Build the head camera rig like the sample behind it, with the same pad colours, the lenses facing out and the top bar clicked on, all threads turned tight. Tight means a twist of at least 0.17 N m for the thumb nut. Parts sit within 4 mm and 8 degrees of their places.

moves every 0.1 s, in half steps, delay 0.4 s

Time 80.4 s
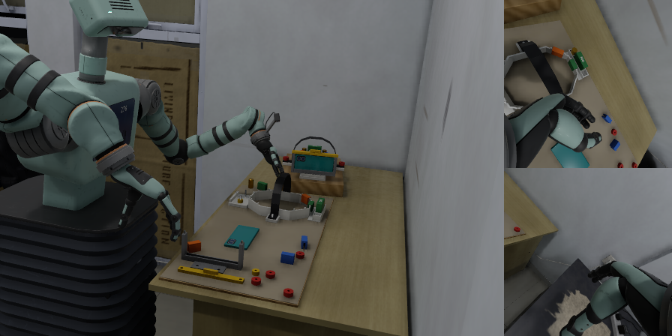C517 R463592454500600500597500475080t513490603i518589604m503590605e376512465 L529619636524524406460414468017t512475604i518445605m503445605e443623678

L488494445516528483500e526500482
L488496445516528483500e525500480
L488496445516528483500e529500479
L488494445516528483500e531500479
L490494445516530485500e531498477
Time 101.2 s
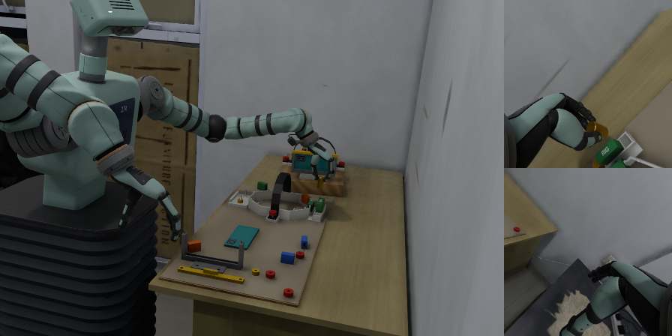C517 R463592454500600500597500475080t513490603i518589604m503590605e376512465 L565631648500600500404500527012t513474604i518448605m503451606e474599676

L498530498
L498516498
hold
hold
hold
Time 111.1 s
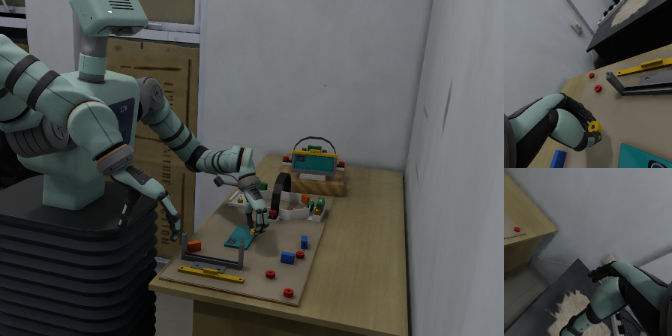C517 R463592454500600500597500475080t513490603i518589604m503590605e376512465 L512648585500600499435501576011t513474604i518448606m503452604e462623663

L492498594500464502500
L492498596502464500500
L492500596502464500500
L492500596502464500500
L492498596502464500500
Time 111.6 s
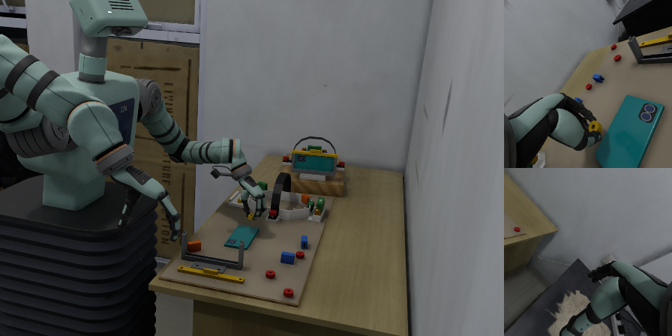C517 R463592454500600500597500475080t513490603i518589604m503590605e376512465 L510648612500600499413501550010t513473604i519448606m503453604e446621679

L492498596500464500500e444488518
L492500596500464500500
L492500596502464500500
L492498596502464500500
L492500596502464500500
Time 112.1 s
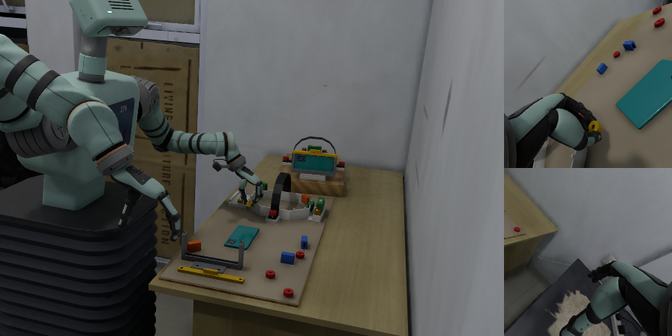C517 R463592454500600500597500475080t513490603i518589604m503590605e376512465 L508648635500600499402501521010t513473604i519448606m503453604e430615689

L492500596502464500500
L492500592500464500500
L490498584500462500500
L493498574502462500500t503489497i498511496m501500500
L495502559502466500500
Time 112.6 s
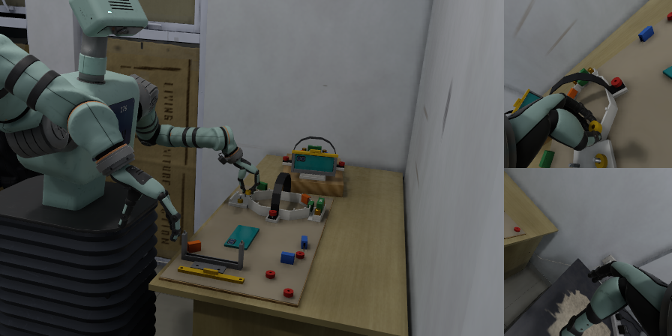C517 R463592454500600500597500475080t513490603i518589604m503590605e376512465 L506648662501600500401501488010t513473604i519448606m503453604e417611693

L495512537500478500500
L497518519500490500500
L499512508
hold
hold
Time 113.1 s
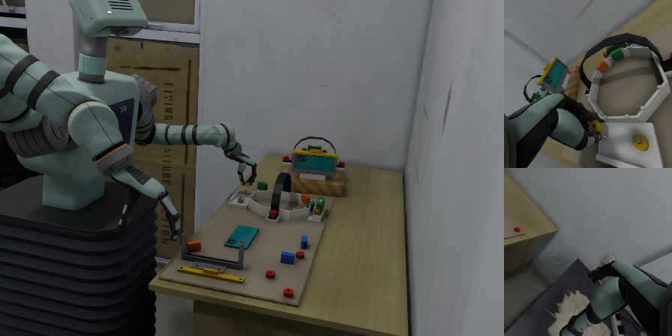C517 R463592454500600500597500475080t513490603i518589604m503590605e376512465 L505648683501600500411501455010t513473604i518448606m504454604e412611692

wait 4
L498496498
hold
L498498498
hold
hold
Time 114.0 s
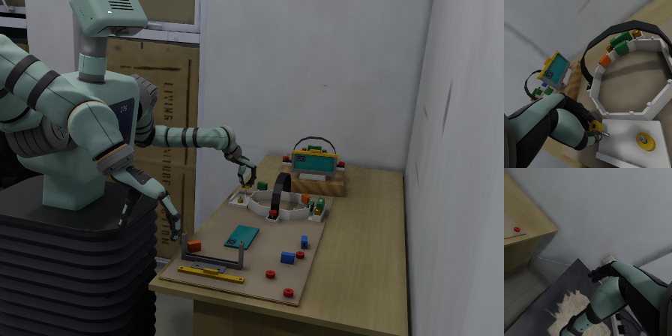C517 R463592454500600500597500475080t513490603i518589604m503590605e376512465 L505651686501600500413501451010t513473604i518448606m504454604e411612691

L496496501498500498500i499512496m500499501
L492496503493500495500
L492498503491500493500
L494498503491500493500
L494500501
L496502501498500498500
L498504500
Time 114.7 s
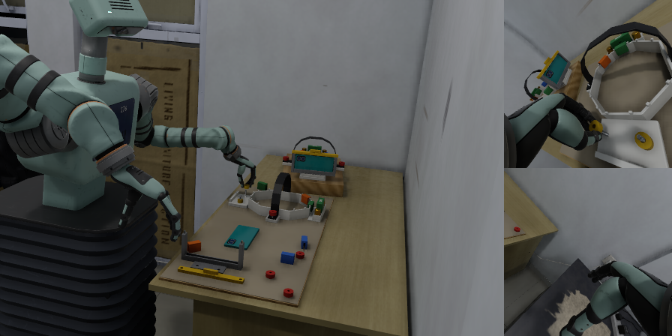C517 R463592454500600500597500475080t513490603i518589604m503590605e376512465 L504651685502600498413501451010t513473604i518448606m504454604e410612691

L500506500
L500514500
L498522500
L498524498
L498522498
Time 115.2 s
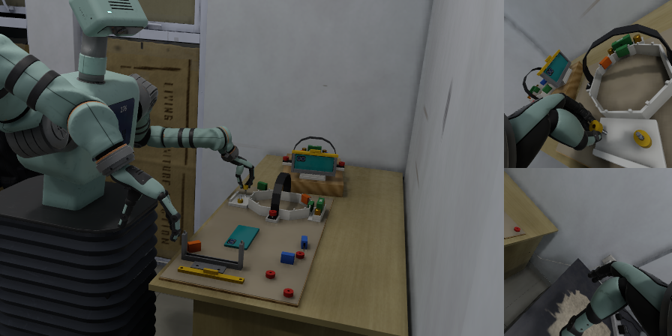C517 R463592454500600500597500475080t513490603i518589604m503590605e376512465 L503653686506600493413501451010t513473604i518448606m504454604e407613690

L498516500
L498506500
L498500500
hold
hold
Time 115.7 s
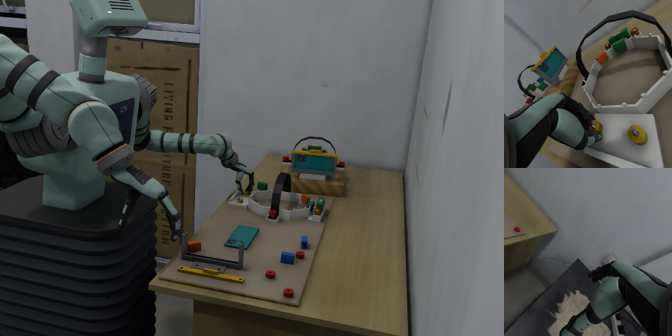C517 R463592454500600500597500475080t513490603i518589604m503590605e376512465 L504659686506600493413501451010t513473604i518448606m504454604e407615688

Lt501494498i500506498
L498496500t500501500i500501500
Li500499500m500499500
Lt500502500i500499500m500498500
Lt500502500i500498500m500497500
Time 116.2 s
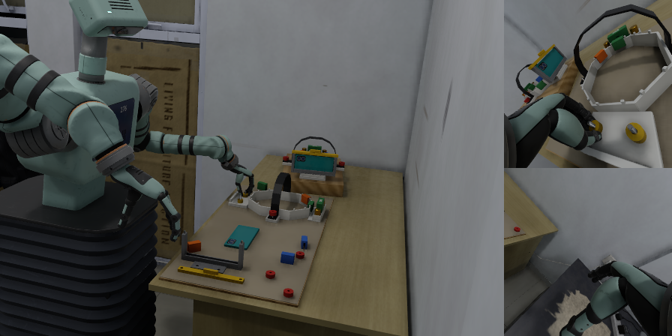C517 R463592454500600500597500475080t513490603i518589604m503590605e376512465 L504660686506600493413501451010t513473604i518448606m504454604e407616688

L498494500t500503500i500497500m500496500
L498478500t500508500i500492499m500488500
L500460502500498500500t500512500i500489499m500483501
L508446513500494500500t500509500
L516442528500488502500
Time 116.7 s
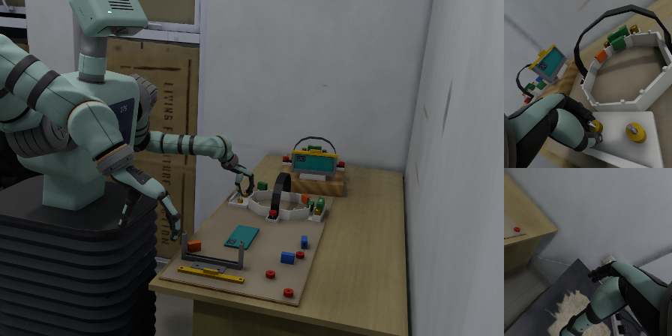C517 R463592454500600500597500475080t513490603i518589604m503590605e376512465 L504660686506600493413501451015t513476604i518445606m504451604e407616688

L533458556503480504500
L546480580505472503500
L549494586505468505500
L544498578505466505500
L536502565505466505500
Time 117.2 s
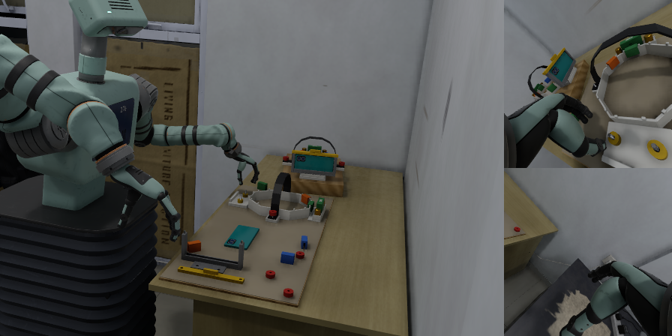C517 R463592454500600500597500475080t513490603i518589604m503590605e376512465 L506648690505600494416501446040t513487605i518434605m504434605e410612691

L530506552507468503500
L519514534505476503500
L509522517504486501500
L501514508
L498504502502498500500
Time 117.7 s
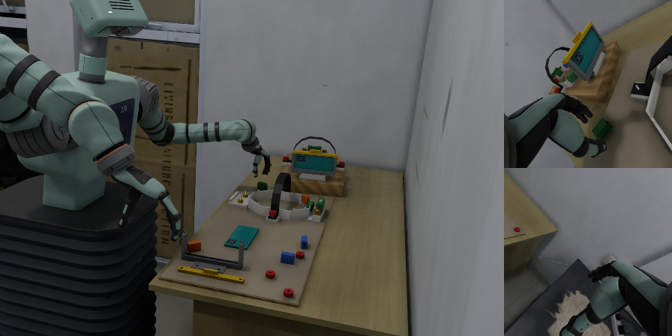C517 R463592454500600500597500475080t513490603i518589604m503590605e376512465 L518648711501600498436499423041t513487605i518433605m504434605e427611693

hold
hold
hold
L498512498498500500500t500494500i500505500m500505500
L498526498
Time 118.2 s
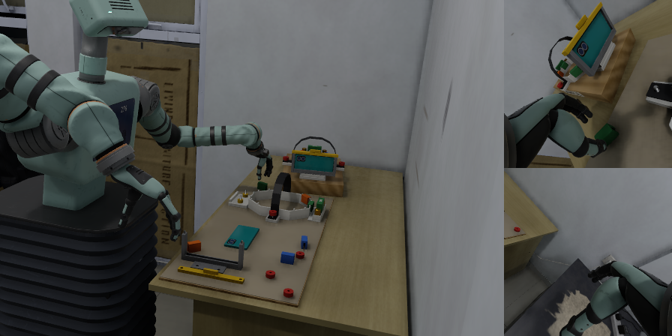C517 R463592454500600500597500475080t513490603i518589604m503590605e376512465 L521652715500600500444500417041t513487605i518433605m504434605e433612691

L498528498500500498500i500505500m500505500
L498524500t500495500i500505500m500505500
L498518500i500505500m500505500
L498510498t500496500i500505500m500505500
Lt500496500i500505500m500505500
Lt500496500i500505500m500505500
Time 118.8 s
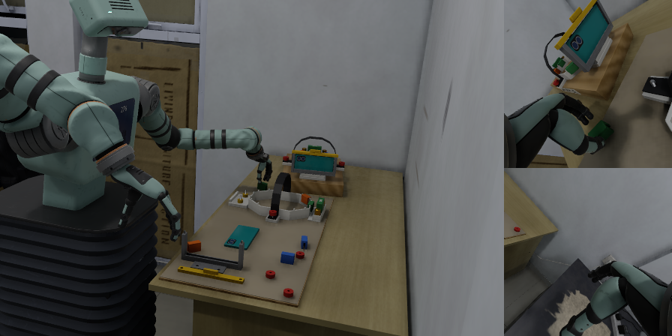C517 R463592454500600500597500475080t513490603i518589604m503590605e376512465 L521656715499600500444499417033t513483605i518438605m504438605e433614690

Lt499496500i500505500m500505500
Lt499496500i500505500m500505500
Lt500495500i500505500m500505500
Lt500498499i500501499m500501499
Lt501493498i500504499m500502499
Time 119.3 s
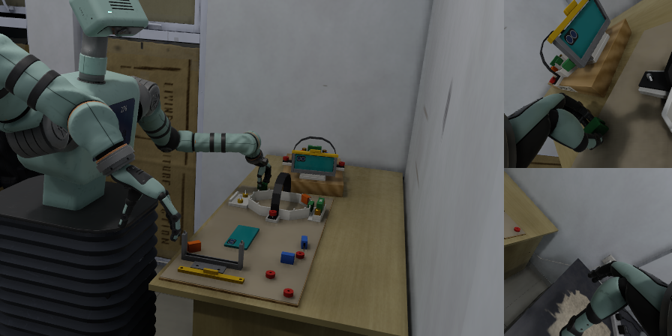C517 R463592454500600500597500475080t513490603i518589604m503590605e376512465 L520660714500600500444500417019t513477605i518445605m504446605e432615689

Lt501487496i499506498m500503498
Lt501485495i499508497m500505498
hold
L500494500i500509497m500506498
L500486500
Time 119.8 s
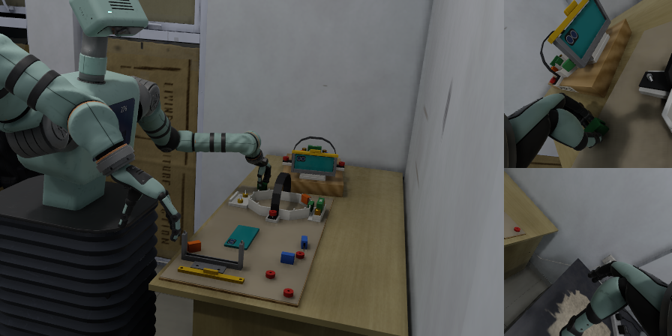C517 R463592454500600500597500475080t513490603i518589604m503590605e376512465 L520660715500600500444500417014t513475605i518449605m504449606e432615689

L497478496500502500500
L497478494500514500500
L499480492500526500500
L498482488500532500500
L498482486500536500500
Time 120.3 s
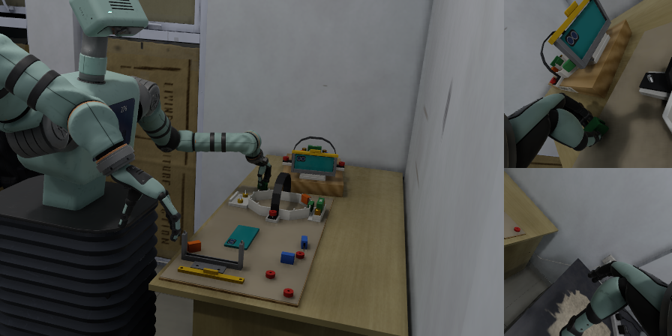C517 R463592454500600500597500475080t513490603i518589604m503590605e376512465 L521660715500600500444500417012t513474604i518449605m504449606e433614689

L498484486500538500500
L498484488498536500500
L498484488498536500500
L498482486500538500500
L498484486500538498500
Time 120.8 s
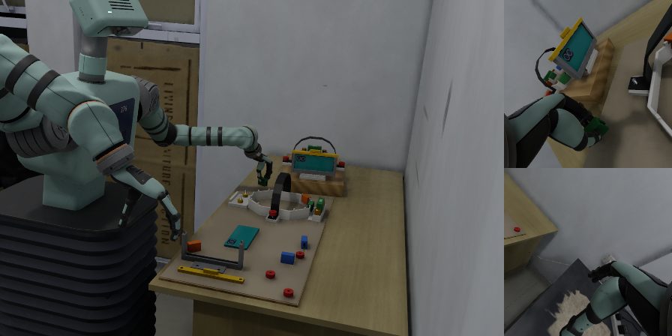C517 R463592454500600500597500475080t513490603i518589604m503590605e376512465 L521654712500600500426500433012t513474604i518449605m504449606e429610693

L498484486500536498500
L498484486500536500500
L500484486500538500500
L500486484498538500500
L498486484498536500500
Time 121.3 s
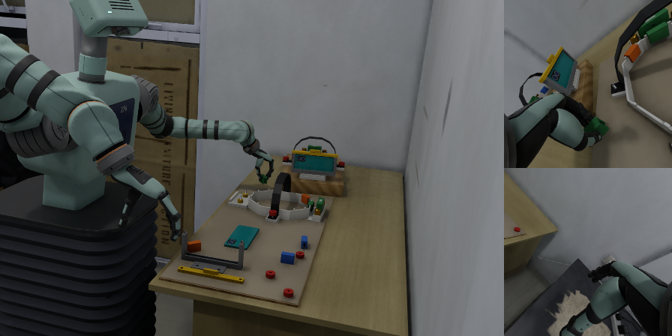C517 R463592454500600500597500475080t513490603i518589604m503590605e376512465 L521651708500600500407500463012t513474604i518449605m504449606e425604697

L498486484500536500500
L498488484500538500500
L497490482500538500500
L497490482500536500500
L499490482500536500500
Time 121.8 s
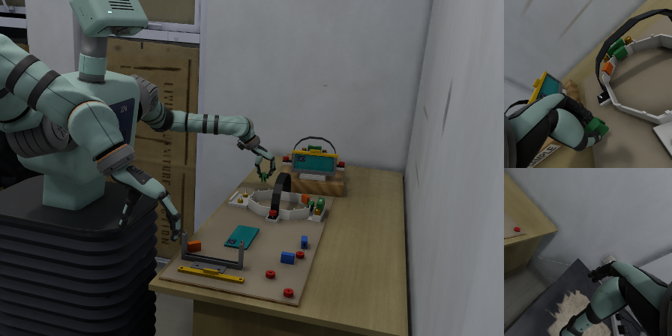C517 R463592454500600500597500475080t513490603i518589604m503590605e376512465 L521648704500600500400500497012t513474604i518449605m504449606e425599699

L499492482500538500500
L497494480500538500500
L497494480500536500500
L497496482500536500500
L499496482498536500500
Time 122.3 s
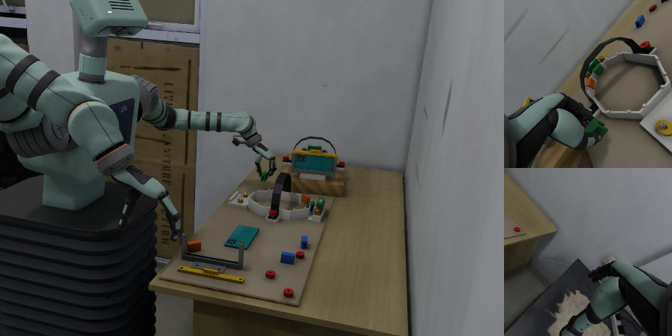C517 R463592454500600500597500475080t513490603i518589604m503590605e376512465 L521646700500600500405500532012t513474604i518449605m504449606e428598700

L499496480500538502500
L499496480500538500500
L497496482500536500500
L497496482500536500500
L498498484500534500500i499509497m500507497
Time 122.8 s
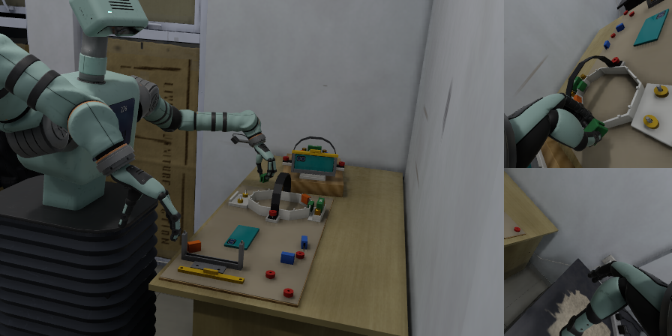C517 R463592454500600500597500475080t513490603i518589604m503590605e376512465 L521645695500600500420500561012t513474604i518449605m504449606e433599699

L498502486500528500500
L498510488500516500500
L499514492
L497508496
L498500498
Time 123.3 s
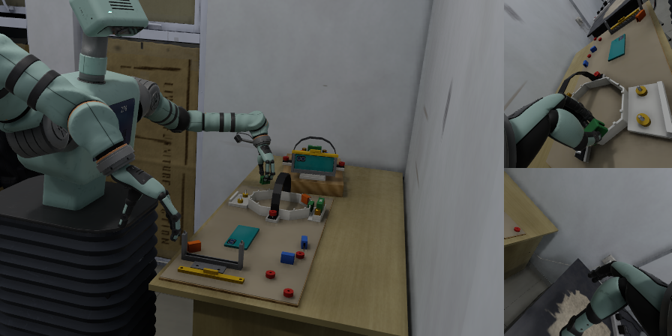C517 R463592454500600500597500475080t513490603i518589604m503590605e376512465 L521645690500600500449500586012t513474604i518449605m503449606e441599697

hold
hold
hold
L496496499500502498500
L493498497497504496500
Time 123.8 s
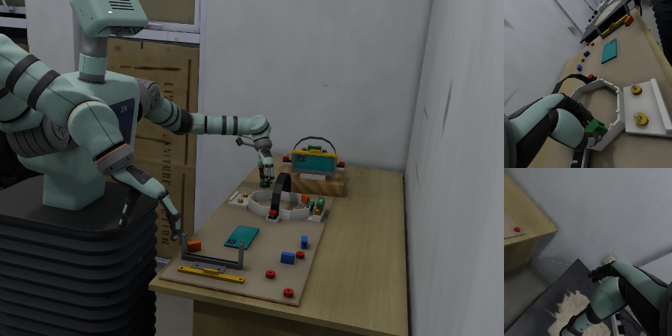C517 R463592454500600500597500475080t513490603i518589604m503590605e376512465 L521648688500600500455500589012t513474604i518449605m503450606e442600696

L493498497497506494500
L494500499497506494500
L494500499
L496502499
L498504500
L500506500t500487497
L498512498
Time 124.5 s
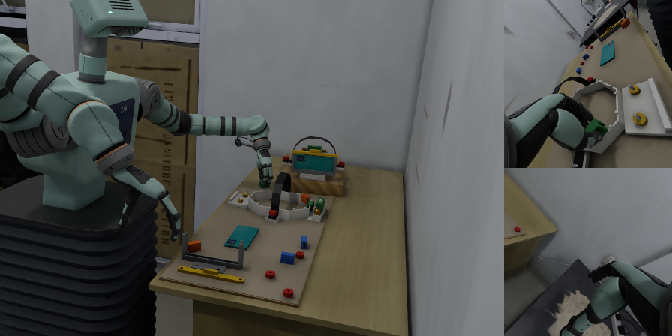C517 R463592454500600500597500475080t513490603i518589604m503590605e376512465 L520648687503600499458503591012t513474604i518449605m503450606e441601695

L498520498
L498522500
L498520500
L500514500
L498508500
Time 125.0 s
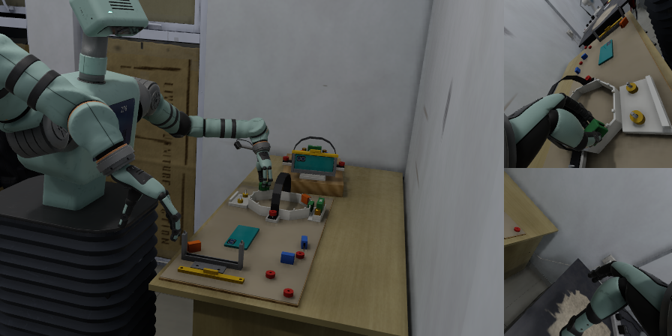C517 R463592454500600500597500475080t513490603i518589604m503590605e376512465 L520651687503600498459503591012t513475605i518450605m503450605e441603695

hold
hold
L498500500
hold
hold
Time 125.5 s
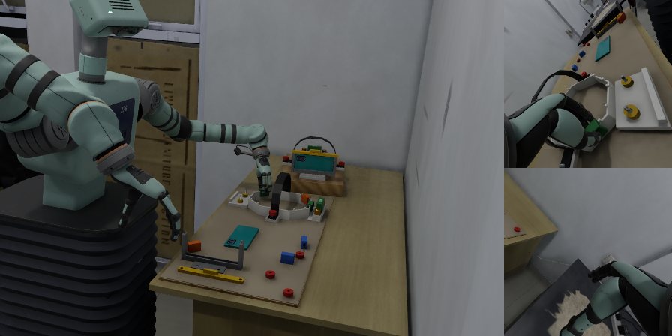C517 R463592454500600500597500475080t513490603i518589604m503590605e376512465 L520656687503600498459503591012t512475605i518450605m503450605e442605693

L498498500t500489497i500506498m501504498
Lt500496499i500502499m500502499
Lt500501500i500499500m500499500
Lt500501500i500499500
Lt500502500i500498500m500498500
L498494498t500502500i500498500m500498500
L498478498t500506500i500494500m500493500
L498460500t500509500i500489500m500489500
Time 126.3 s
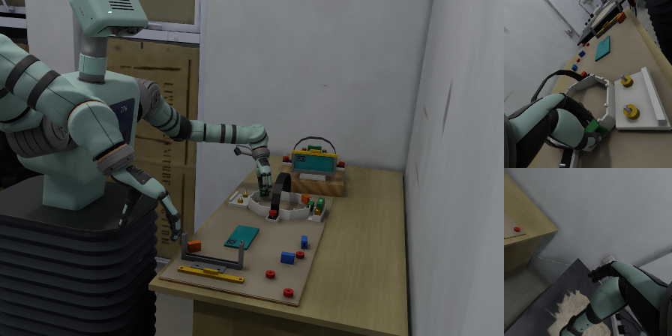C517 R463592454500600500597500475080t513490603i518589604m503590605e376512465 L520656687503600498459503591015t512476605i518448605m503449606e442605693

L498438500t500510500i500488500m500488500
L498420498
L499408492500502500500
L501406478500506500500
L506432445500510500500e513474506
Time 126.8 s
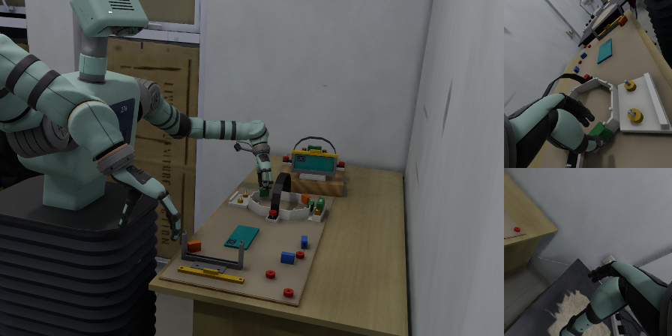C517 R463592454500600500597500475080t513490603i518589604m503590605e376512465 L520651687503600498459503591030t512483605i518440605m503440606e441603694

L511468411500514500500t501500500e523500492
L513488397498516500500
L512494393498514500500
L512498391500514500500
L512498391500514500500
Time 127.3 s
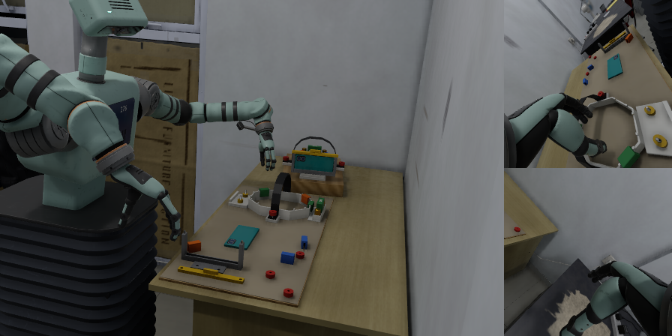C517 R463592454500600500597500475080t513490603i518589604m503590605e376512465 L521631681503600499463503593042t512488605i518434605m503434606e441593699

L514496391498514500500
L514498391498516500500
L514498391500516500500e558524455
L512498389500514500500e559526449
L512498391500514500500
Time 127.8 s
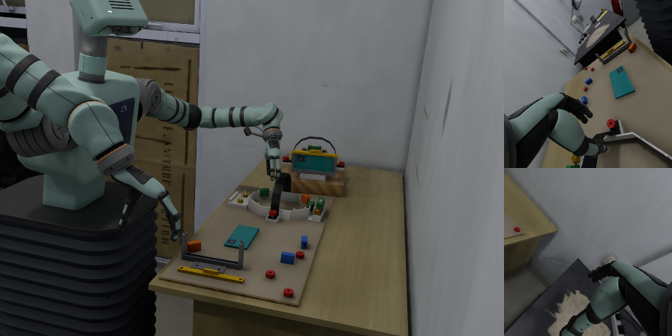C517 R463592454500600500597500475080t513490603i518589604m503590605e376512465 L525630649502600499477501597042t513488605i518434605m503434606e451595695

L512496391500514500500
L512496391498514500500
L514496393498516500500
L514496393500516500500
L512500393500514498500e548514414
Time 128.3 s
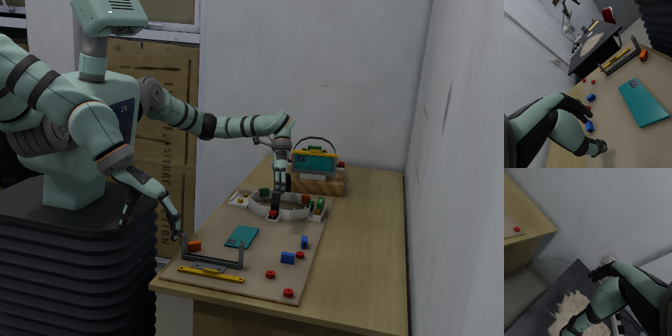C517 R463592454500600500597500475080t513490603i518589604m503590605e376512465 L529630620501600500491500600042t513488605i518434605m503434606e467600682

L511518399500514498500
L509536410500514500500
L507554428500514500500
L506564445500514500500
L504560457500514500500
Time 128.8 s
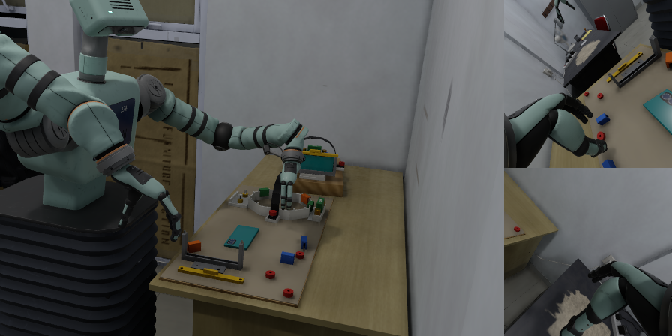C517 R463592454500600500597500475080t513490603i518589604m503590605e376512465 L533631590501600500505500600042t513488605i518434605m503434606e482603662

L503552467500514498500
L501540480500510498500
L499530490
L499514496500502500500
hold
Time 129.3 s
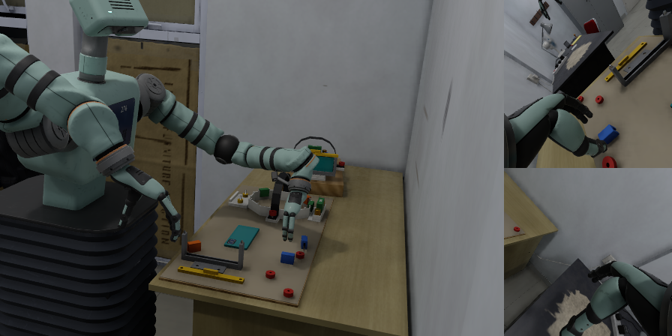C517 R463592454500600500597500475080t513490603i518589604m503590605e376512465 L535645573499600501518499598042t513488605i518434605m503434606e487607642

L498498502
hold
hold
hold
hold
hold
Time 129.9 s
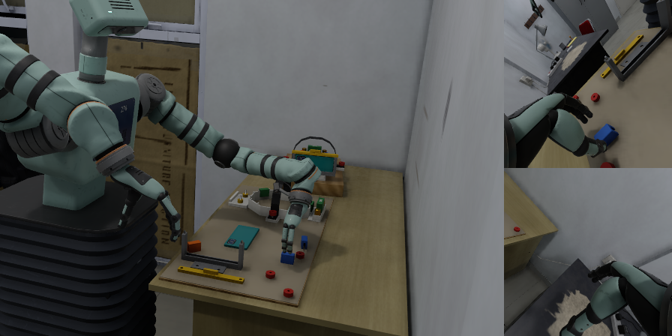C517 R463592454500600500597500475080t513490603i518589604m503590605e376512465 L535652570500600501523499597042t513488605i518434605m503434606e487609637

L499496504
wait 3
L498514502498500498500t500495500i500505500m500506500
L498528502
L498530502t500494500i500505500m500506500
L498524502t500494500i500505500m500506500
L498516502t500494500i500505500m500506500
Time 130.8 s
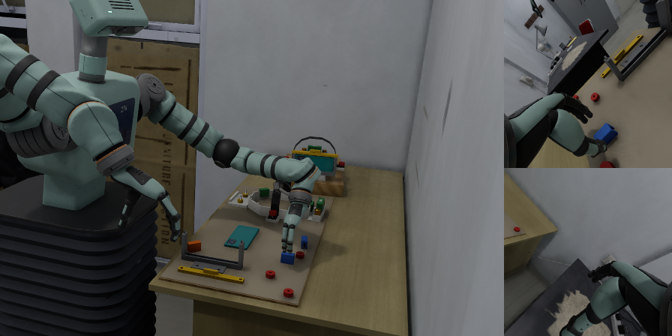C517 R463592454500600500597500475080t513490603i518589604m503590605e376512465 L535652570500600501523499597042t513488605i518434605m503434606e487609637

L498508502t500494500i500505500m500506500
L498502502t500494499i500505500m500506499
Lt500494499i500505500m500506499
Lt500494500i500505500m500506500
Lt499500500i500505500m501500500
